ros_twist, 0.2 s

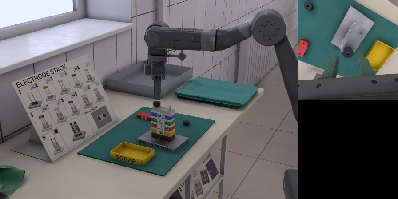R 649 -93 189, 0 0 -100, -22 98 0, 40. Camera 446 1399 739, 14 -92 -35, -99 -15 0

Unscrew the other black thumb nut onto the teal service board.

twist: {linear: {x: -0.002, y: -0.001, z: -0.048}, angular: {x: 0.00, y: 0.00, z: 0.00}}
gripper: {position: 0.040}
